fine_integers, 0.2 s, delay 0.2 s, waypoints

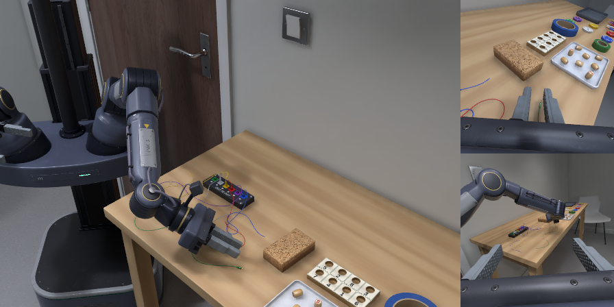R 400 -33 189, 32 94 -7, 95 -33 -1, 110. L 690 482 48, 29 82 -49, 96 -28 11, 19. Camera 1488 410 840, -83 7 -56, 11 99 -3
39971,-3326,18916,-15141,-10651,-13970,11000,68980,48243,4769,-18188,-14566,-11610,1872

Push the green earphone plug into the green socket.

39956,-3302,18931,-15139,-10655,-13983,11000,70172,48114,2769,-19448,-12403,-11770,1872
